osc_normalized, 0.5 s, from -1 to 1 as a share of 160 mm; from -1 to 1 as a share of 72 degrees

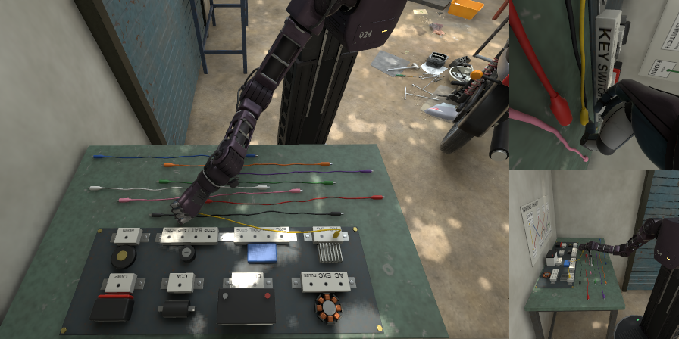R 352 -655 16, -36 -70 -61, 89 -46 0, 10, tips 14 24 90, 15 55 92, 6 37 62, -9 34 55, -18 33 50. Base. Camera 693 -541 636, -54 17 -83, 31 95 0

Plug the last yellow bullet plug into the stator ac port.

[-0.002, 0.004, -0.072, 0.000, 0.000, 0.000, 0.77, 0.000, 0.000, 0.000, 0.000, 0.000, 0.000, 0.000, 0.000, 0.000, 0.000, 0.000, 0.000, 0.000, 0.000, 0.000, 0.000, 0.000, 0.000]
